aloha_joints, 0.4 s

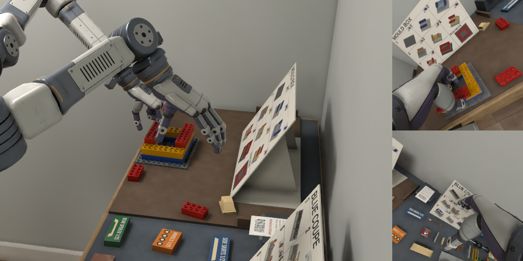R joints 106 26 -86 90 -109 85 -116, 621 -66 1224, 0 0 -100, 100 0 0, 96, tips 15 -12 123, 21 106 124, 4 106 125, -13 107 122, -28 104 102. L joints 18 107 -51 121 56 -21 46, 407 461 966, 0 0 -100, -100 4 0, 27, tips 14 -18 124, 15 -75 125, 6 -44 68, -10 -42 59, -22 -40 54. Torso joints 764. Base. Camera 788 -1029 1742, -14 88 -45, 99 17 2
[0.307, 1.872, -0.896, 2.106, 0.982, -0.367, 0.796, 0.28, 0.014, -0.018, 0.124, 0.015, -0.075, 0.125, 0.006, -0.044, 0.068, -0.010, -0.042, 0.059, -0.022, -0.040, 0.054, 1.853, 0.460, -1.501, 1.574, -1.896, 1.479, -2.024, 1.00, 0.015, -0.012, 0.123, 0.021, 0.106, 0.124, 0.004, 0.106, 0.125, -0.013, 0.107, 0.122, -0.028, 0.104, 0.102, 0.764, 0.000, 0.000, 0.000]

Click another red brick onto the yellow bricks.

[0.421, 1.741, -0.922, 2.311, 0.698, -0.674, 1.100, 0.29, 0.015, -0.017, 0.124, 0.015, -0.076, 0.125, 0.006, -0.044, 0.073, -0.010, -0.041, 0.065, -0.021, -0.040, 0.058, 1.852, 0.460, -1.502, 1.573, -1.896, 1.478, -2.025, 1.00, 0.015, -0.012, 0.123, 0.021, 0.106, 0.124, 0.004, 0.106, 0.125, -0.013, 0.107, 0.122, -0.028, 0.104, 0.102, 0.764, 0.000, 0.000, 0.000]
